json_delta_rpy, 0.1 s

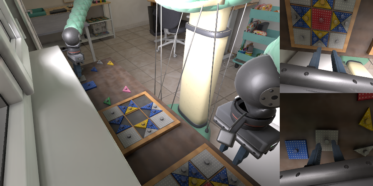R 640 -157 45, 14 4 -99, 27 -96 0, 28. L 361 630 131, 0 -1 -100, 0 -100 1, 28. Base. Camera 636 752 502, -30 -74 -60, -90 42 -7

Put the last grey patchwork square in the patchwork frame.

{"right": {"position": {"x": 0.3, "y": -0.2, "z": -2.1}}}
